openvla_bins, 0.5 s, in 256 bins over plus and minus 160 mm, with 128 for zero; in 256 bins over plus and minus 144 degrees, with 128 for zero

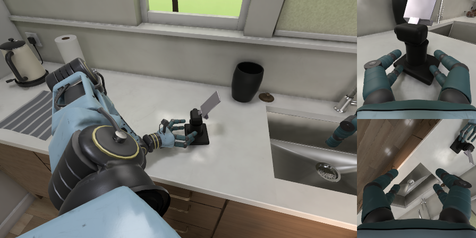R 286 59 279, 2 51 86, -52 -73 45, 72, tips 19 -43 131, 19 45 131, -19 45 131, -19 -45 131. L 35 47 773, 83 -24 50, 53 58 -61, 63, tips 19 42 131, 19 -37 131, -19 -37 131, -19 37 131. Camera 622, 0 -72 -69

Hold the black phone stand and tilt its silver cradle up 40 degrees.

152 132 203 144 126 121 108 128 134 128 128 122 128 128 122 128 128 134 128 146 122 138 128 128 128 129 128 123 128 128 133 127 128 133 127 128 123 127
